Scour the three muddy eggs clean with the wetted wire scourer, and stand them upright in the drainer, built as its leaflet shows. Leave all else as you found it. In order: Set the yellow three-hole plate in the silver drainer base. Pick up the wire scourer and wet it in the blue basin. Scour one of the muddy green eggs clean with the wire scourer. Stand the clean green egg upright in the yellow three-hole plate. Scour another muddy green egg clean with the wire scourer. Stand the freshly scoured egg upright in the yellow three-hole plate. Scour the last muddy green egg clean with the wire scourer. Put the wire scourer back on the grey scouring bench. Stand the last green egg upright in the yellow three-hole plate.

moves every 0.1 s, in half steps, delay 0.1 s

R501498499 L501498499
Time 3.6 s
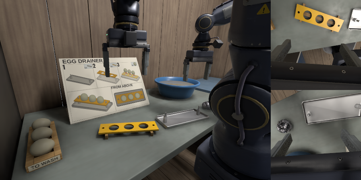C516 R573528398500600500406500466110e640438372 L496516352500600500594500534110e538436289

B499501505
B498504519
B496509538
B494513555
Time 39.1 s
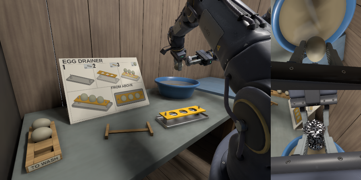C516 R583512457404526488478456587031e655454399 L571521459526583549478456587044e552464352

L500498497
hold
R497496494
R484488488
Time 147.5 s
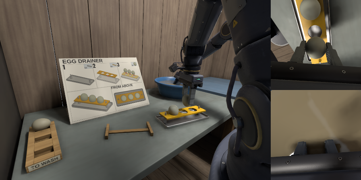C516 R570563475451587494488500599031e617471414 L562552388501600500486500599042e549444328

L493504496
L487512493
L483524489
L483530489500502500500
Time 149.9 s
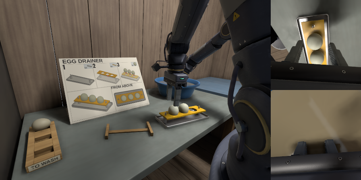C516 R570563475451587494488500599031e617471414 L540550380500600500480500598057e540441320

L372496453500490500500
L373498451499490501500
L373498451499488501500
L375498453499488501500
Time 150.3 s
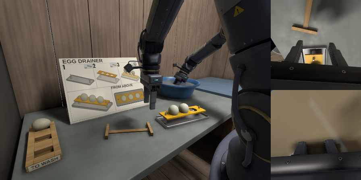C516 R570563475451587494488500599031e617471414 L514550370501600500473500596057e530440312

L373496451500488500500
L373496451500488500500
L375496453500488500500
L376498454499488501500
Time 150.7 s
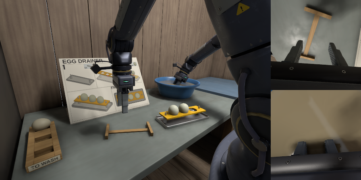C516 R570562475451587494488500599031e617471414 L488549361501600500465500593057e521442308

L376498454500488503500
L376498454500488503500
L376498454499488501500
L378498453500488500500
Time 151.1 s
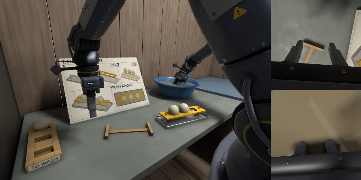C516 R570562475451587494488500599031e617471414 L462549352500600500457500590057e512446307

L378496453500488500500
L376496454501488501500
L380498462500490503500
L392502496500490503500
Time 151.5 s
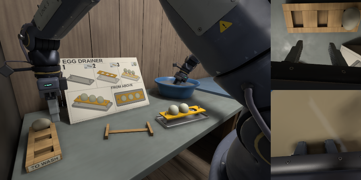C516 R570562475451587494488500599031e617471414 L437548342501600500449500586057e501455309

L409506536499490501500
R501500499 L434516556500492500500
L451522556501492501500
L469518542500492503500
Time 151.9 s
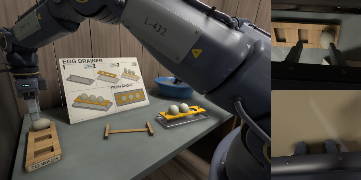C516 R570563475451587494488500599031e618471414 L419551349501600499444501583057e489472316

L480512528500494503500
L492506512
L499502504
hold
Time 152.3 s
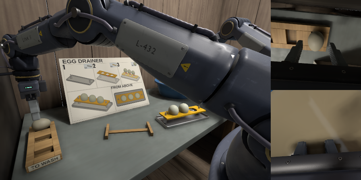C516 R569563475451587494488500599031e618471414 L415554354500600499441501581057e485482320

hold
hold
hold
L503496497
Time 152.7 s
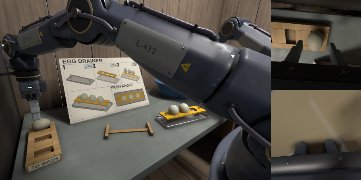C516 R570563475451587494488500599031e618471414 L415553354500600499441500581057e485482320

L504496498
hold
hold
hold
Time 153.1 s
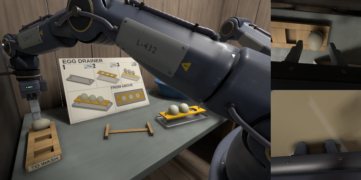C516 R570563475451587494488500599031e618471414 L416553355500600500441500581057e486482320

L503508497
L503518497
L503532497501500499500
L501540499
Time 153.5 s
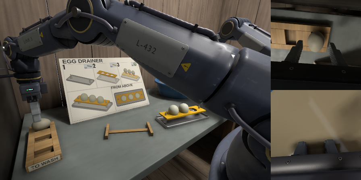C516 R570563475451587494488500599031e618471414 L416556354500600500441500581057e485482320

L503540497
L503534497500500500495
L504524498
L501514499
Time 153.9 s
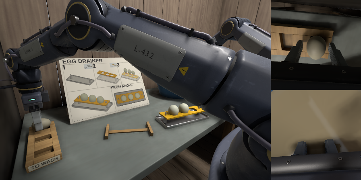C516 R570563475451587494488500599031e618471414 L416564354501600500441501581057e484485321

L501504499
L501500499501500501495
hold
L503496500500500500495
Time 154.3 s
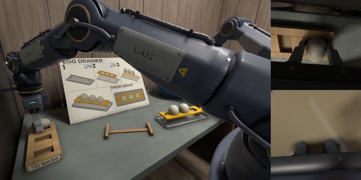C516 R570563475451587494488500599031e618471414 L416565354500600500441500581047e484486321

hold
L501498499500500500495
hold
L501498499500500500495
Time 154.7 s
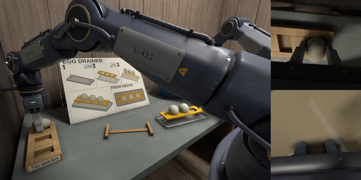C516 R570563475451587494488500599031e618471414 L416565354500600500441500581044e484486321

hold
hold
L501484499
L503466497500502500500
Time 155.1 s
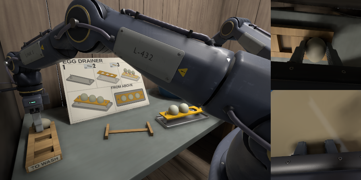C516 R570563475451587494488500599031e618471414 L416565354501600500441500581044e484486321

L504442496501514501500
L508430491501528501500
L526434469504536498500
L545448449506542497500
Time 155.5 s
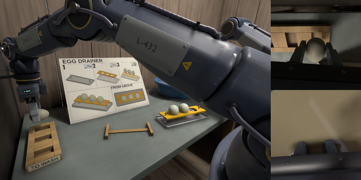C516 R570563475451587494488500599031e618471414 L417554353500600501452499588044e486481319

L570462445510548495500
L588472464511552497500
L599476510513554498500
L605474554514556497500
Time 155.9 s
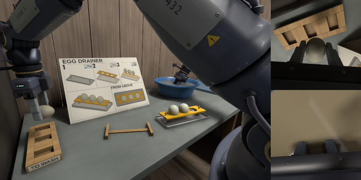C516 R570562475451587494488500599031e618471414 L431547344503600507484493599044e493462307

L609474582515560498500
L610472588516562501500e528472488
L608472586516564504500e524476492
L608472586517566505500
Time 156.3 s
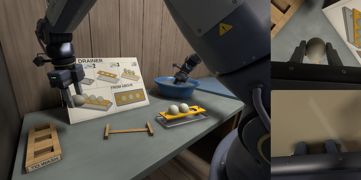C516 R570563475451587494488500599031e617471414 L453542361508598515526483595044e501453303

L610472590521570506500
R501498499 L607472588520568508500
R501486499 L608472589522570509500
R504474498 L608472589522570512500
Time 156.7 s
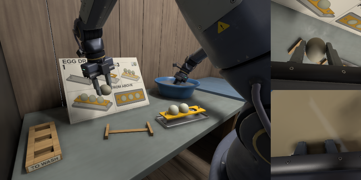C516 R570562475451587494488500599031e617471414 L475536379513596524568474568044e506449303

R507454498500498503500 L610472588523570513500
R508444497500498506500 L608472586525568515500
R510438495505496510500 L608472586525568517500
R514442491505494515500 L607472588526568519500
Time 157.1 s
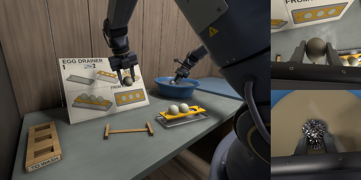C516 R571553475448586494487499599031e620467412 L497531397517593532594475522044e508449307

R518446489508492521500 L607470588526568519500
R522452488510490528500 L607472588526566519500
R523456483513488533500 L607470588526564522500
R526460483513488536500 L605472586528558523500
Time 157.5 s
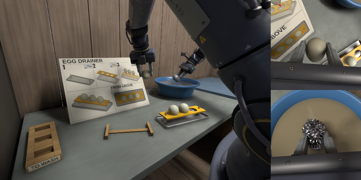C516 R575543473435576496482490598031e628461408 L519526416521589539595490472044e510451316

R525460482511486538500 L604474585528556523500
R528458482513486539500 L602476584528556523500
R527460479513486539500 L599480578525554523500
R527458479513486539500e538510503 L595486574522550523500
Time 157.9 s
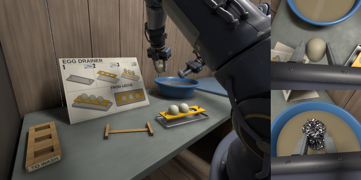C516 R580535470418557495478475594031e641459407 L541521434524585546576513436044e515455328

R527458479513484539500 L589494571519546523500
R526460481513486536500 L585500570518542522500
R518466481511488532500 L583502566517540523500
R505474483509490525500 L579506562515538522500
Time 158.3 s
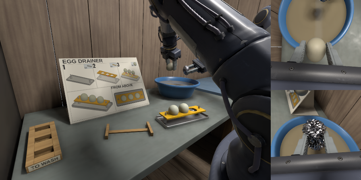C516 R586527466406534491477461589031e649461407 L559520449526583549548533418044e524462342

R494488486505494515500 L561506548512534519500
R487498491 L539504531509528517500
R488500495 L518498513507516510500
hold
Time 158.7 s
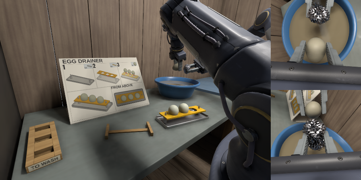C516 R584525464404526489478456587031e651463408 L571521458526583549523544413044e534470353

hold
L500498494500500500500
hold
R494496495 L500498497
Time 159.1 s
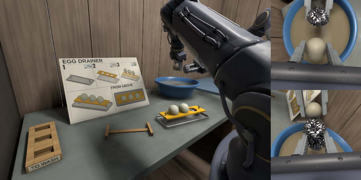C516 R584525464404526489478456587031e651463408 L571521458526583549522545413044e535471354

R470492486 L499498499
R444486475501498501500 L497498497498494496500
R454480476 L496498496486460476500
R479470478 L497496497480436463500
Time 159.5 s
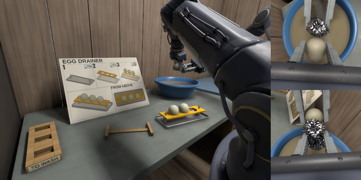C516 R577524461404525488477456587031e650462408 L571522459526583549527543414044e535471354

R483444465 L501496499495484490500
R473430453 L500498497517552532500
R488476481 L498500496529594554500
R515544525 L503500497529590551500
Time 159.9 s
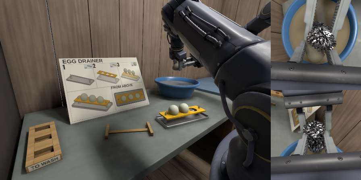C516 R573513455404525488477455587031e649455401 L570521459526583549524544413044e535471354

R512586546 L503500500509524514500
R492576536 L503496497485450469500
R493512502 L500494494469406445500
R509444473501502499500 L498494496472410447500
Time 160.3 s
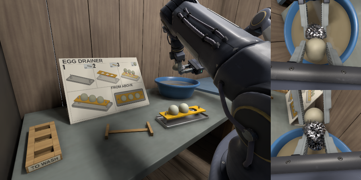C516 R574527463404525487477456587031e648463409 L571522459526583549522544413044e534471354

R497410451 L500496494494478489500
R474420449 L500500497517550529500
R487482485 L499502499529594554500
R517544526 L500502500528590553500
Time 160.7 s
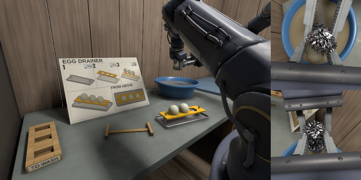C516 R573512454404526489478455587031e650454400 L571521458526583549524544413044e535470353

R519584547 L501498499508522515500
R497578538 L503496497485448469500e501498499
R493506499 L500494494472408444500
R501434463 L498496496472414447500
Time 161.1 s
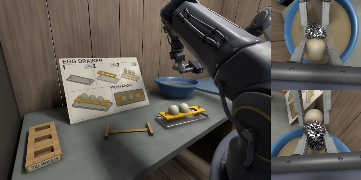C516 R574526462404526488477456587031e648462409 L571522459526583549522544413044e535471354

R488404445 L500496494494478486500
R468430452 L501498496518552530500
R485486486 L499502499531594555500
R519536523 L500500500528588553500
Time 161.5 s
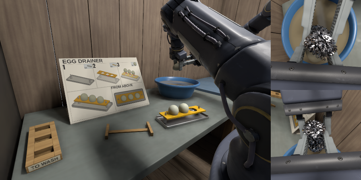C516 R572511454404526489478455587031e650453399 L571521458526583549523544413044e535471354

R526576546 L501498499506522514500
R507580542 L501496496485450469500
R497520506 L500494494472408444500
R497450470 L498494496472410447500
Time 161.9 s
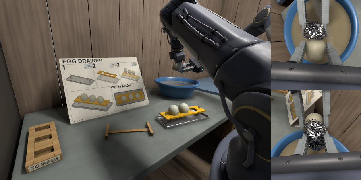C516 R575525462404526488478456587031e649461407 L571522459526583549522544413044e534472354

R484416450 L501494496494480489500
R468434452 L501498496517552529500
R488484486 L499502499529592554500
R519532520 L499502499529590554500
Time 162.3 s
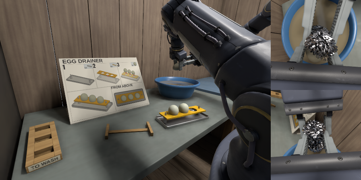C516 R572511454404526489478455587031e650453399 L570521458527583549523544413044e535471354

R527556536 L503498500514540524500
R507554528 L503496497494480489500
R492550520 L500494494483446468500
R491542516 L500496494483448468500
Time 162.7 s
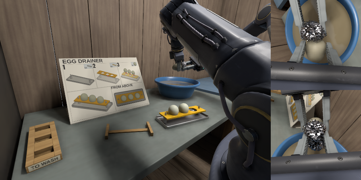C516 R575522460404526488478456587031e649459405 L571522459526583549505549413044e534472354

R497508500 L500496497497488492500
R502472483 L500498497511530518500
R506448473 L500498497518556533500
R500446470 L501498496517550529500
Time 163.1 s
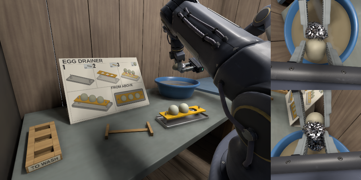C516 R575522460404526489478456587031e649461407 L571521459526583549505549413044e535471354

R482442464 L500500497500496497500
R466444460 L500500497480438463500
R487482488 L500498497471404443500
R521534522 L500496497474414449500e510496501
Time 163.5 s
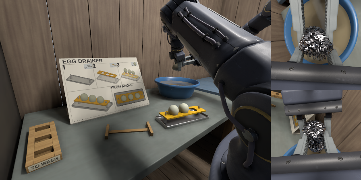C516 R571511454404526488478455587031e650453399 L570522459526583549522544413044e534471354

R526576546 L501498499492480488500
R506582541 L500496497515552531500
R499522507 L498496496529592554500
R499450472 L500496494530590553500
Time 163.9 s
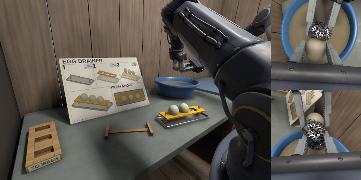C516 R575525462404526488477456587031e649461407 L571522459526583549524543413044e535471354

R484412450 L501496493509524514500
R467430453 L501498496485450469500
R488484486 L500500500469406445500
R521536522 L500500500472410447500
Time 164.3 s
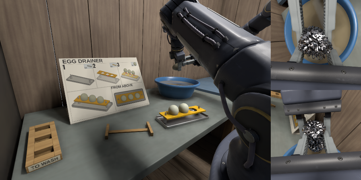C516 R571511454404526488478455587031e650453399 L571521458526583549521545413044e534471354

R526578546 L501498499494476486500
R506580541 L500496497515552531500
R497520506 L498496496529594554500
R499448472 L500498494528590553500
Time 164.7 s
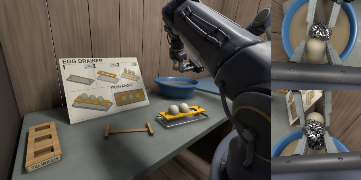C516 R575525462404526488477456587031e649461407 L571522459526583549524543413044e535471354

R484412450 L501496493509524514500
R468432455 L503498494485448469500
R488486489 L501498499472408444500
R524534522 L500498500471408446500e509500502
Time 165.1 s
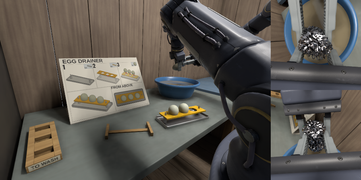C516 R571511454404526488478455587031e650453399 L571522458526583549522545413044e534471354

R535542530 L500498500486460476500
R526524516 L500498497505516510500
R516506504 L498496493517550529500
R516498501 L497496494517552529500
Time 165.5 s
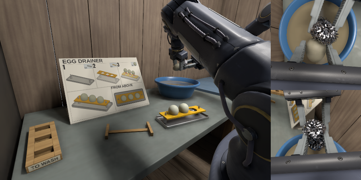C516 R577518459404526488478456587031e651457403 L571522459526583549540537416044e535471354

R522474491 L497496497509530517500
R526452481 L499498499502506504500
R518458481 L501498496
hold
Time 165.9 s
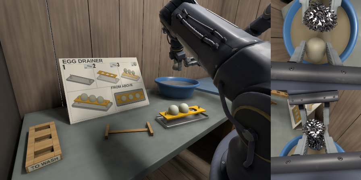C516 R582512457404526489478455587031e652455400 L571521459526583549521544413044e534472354

hold
hold
hold
hold
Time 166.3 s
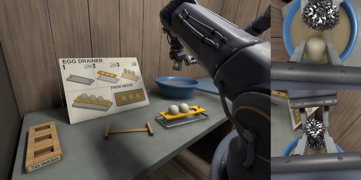C516 R582511457404526488478456587031e653454399 L571522459526583549522544413044e534472354

L498496496
L497496494
hold
L498498496
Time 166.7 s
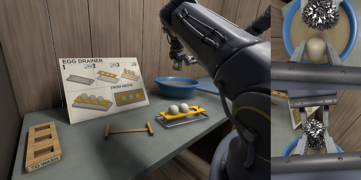C516 R582511457404526488478456587031e653454399 L570521458526583549522544413044e534472354

hold
hold
L500498497495482490509
L500498497489460476500
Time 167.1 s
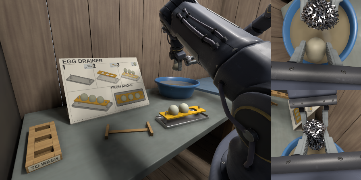C516 R582511457404526488478456587031e653454399 L570521458526583549523544413044e534471354

L500498497481436461500
L500498497474418452500
L500498497469406445500
L500496497468400440500
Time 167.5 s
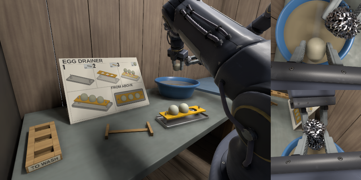C516 R582511457404526488478456587031e653454399 L570522459526583549571518431044e536470353

L498498496468396438500
L498498496469396439500
L498498496468396440500
L500496497468396438500
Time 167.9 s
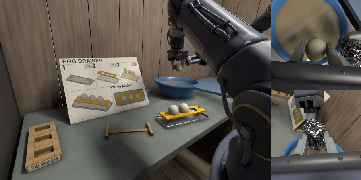C516 R582511457404526488478456587031e653454399 L570522458526583549596471498044e539468353

L500498497468398438500
L500498497469398439500
L501496496468398440500
L501496496468398440500
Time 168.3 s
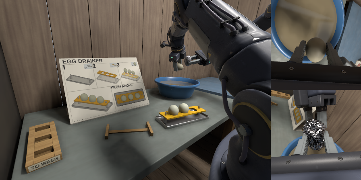C516 R582511457404526488478456587031e653454399 L570521459526583549552445565044e543466352

L500498497471404443500
L497500497475420453500
L498498496485450469500
hold
